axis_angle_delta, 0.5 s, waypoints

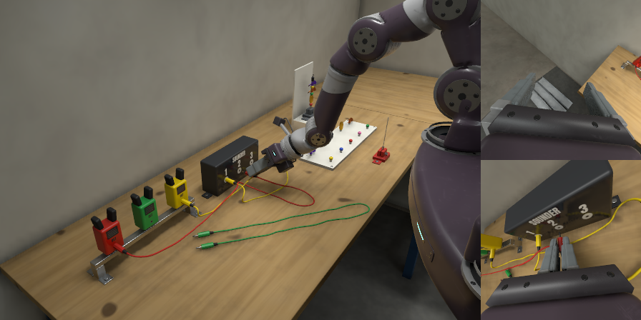R 509 -336 52, 77 -2 -64, -35 -85 -39, 10. L 301 421 232, 82 21 -53, 25 -97 0, 94. Base. Camera 288 582 622, 24 -84 -49, -97 -26 -2

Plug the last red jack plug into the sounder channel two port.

right position: 1.3 -0.5 0.1; rotation: -0.79 -0.53 -0.31 0.1; gripper: 0.0
left position: 0.0 0.0 0.0; rotation: 0.74 -0.61 0.27 0.1
base: 0.0 0.0 0.0
